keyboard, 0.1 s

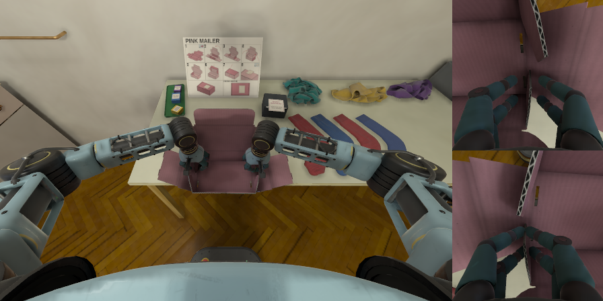R 111 570 329, -1 99 13, -100 0 -6, 0, tips 19 -11 129, 19 3 129, -19 8 129, -19 -6 130. L -120 564 334, 1 99 12, -100 0 6, 31, tips 18 24 131, 19 -23 131, -19 -24 131, -19 23 131. Base. Head 0 54. Camera 1389, 0 82 58, 100 0 0

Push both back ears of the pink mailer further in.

L> a3 s4 k1 q1 z12 thumb 0 3 0 index 0 -3 0 middle 0 -3 0 ring 0 3 0
